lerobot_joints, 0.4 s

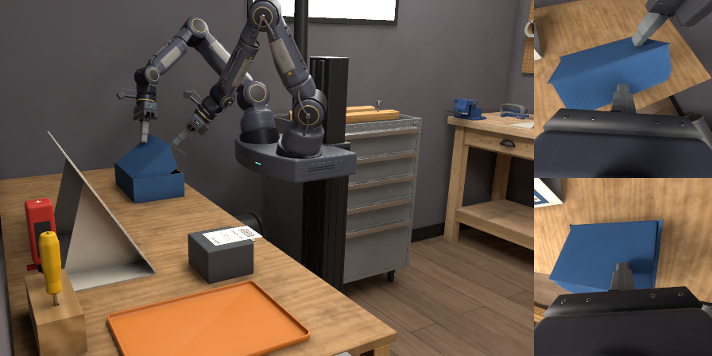R joints 8 36 19 95 -23 42 18, 537 -120 166, 19 30 -93, 9 -95 -29, 0. L joints -36 37 0 126 50 -26 -50, 443 -44 163, 64 -31 -71, -45 -90 0, 0. Torso joints 584. Base. Camera 1006 1570 494, -48 -84 -26, -87 49 1
{"right_j1.pos": 7.6, "right_j2.pos": 36.0, "right_j3.pos": 19.3, "right_j4.pos": 94.7, "right_j5.pos": -22.6, "right_j6.pos": 41.8, "right_j7.pos": 17.6, "right_grip.pos": 0, "left_j1.pos": -36.3, "left_j2.pos": 36.5, "left_j3.pos": 0.1, "left_j4.pos": 125.7, "left_j5.pos": 49.7, "left_j6.pos": -26.0, "left_j7.pos": -50.5, "left_grip.pos": 0, "t1.pos": 584.0, "forward.pos": 0.0, "left.pos": 0.0, "turn_left.pos": 0.0}

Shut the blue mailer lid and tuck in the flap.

{"right_j1.pos": 7.8, "right_j2.pos": 36.1, "right_j3.pos": 19.4, "right_j4.pos": 94.7, "right_j5.pos": -22.5, "right_j6.pos": 41.8, "right_j7.pos": 17.5, "right_grip.pos": 1, "left_j1.pos": -36.7, "left_j2.pos": 36.8, "left_j3.pos": -0.3, "left_j4.pos": 125.0, "left_j5.pos": 50.5, "left_j6.pos": -25.3, "left_j7.pos": -50.9, "left_grip.pos": 1, "t1.pos": 583.9, "forward.pos": 0.1, "left.pos": 0.0, "turn_left.pos": 0.0}
